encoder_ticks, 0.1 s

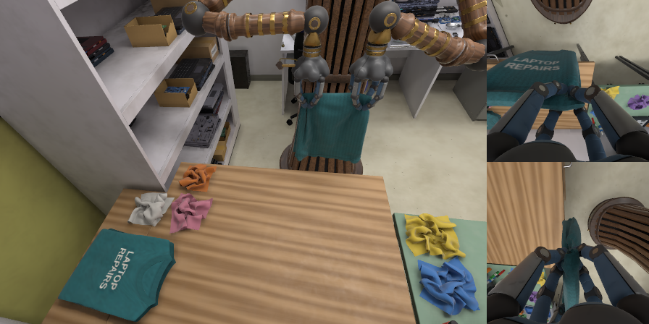R joints 54 69 -113 139 51 -92 -46, 438 -139 1114, 14 0 -99, -70 71 -10, 9, tips 0 -10 179, 17 4 179, 2 18 179, -14 2 180. L joints 50 40 -101 135 37 -115 31, 437 59 1116, 14 0 -99, -70 70 -10, 6, tips 0 11 180, 15 1 178, -2 -15 179, -17 -3 180. Torso joints 603. Base. Camera 1267 -147 1699, -63 -22 -74, -21 97 -11
2658,2833,760,3631,2628,1003,1527,9,0,-10,179,17,4,179,2,18,179,-14,2,180,2612,2505,902,3587,2464,737,2396,6,0,11,180,15,1,178,-2,-15,179,-17,-3,180,603,0,0,2048

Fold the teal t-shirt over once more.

2660,2832,755,3641,2626,998,1534,0,0,11,165,-14,0,159,0,-11,159,18,0,158,2616,2508,892,3595,2467,736,2406,0,0,-12,165,-13,0,159,0,15,158,14,0,158,602,6,0,2048
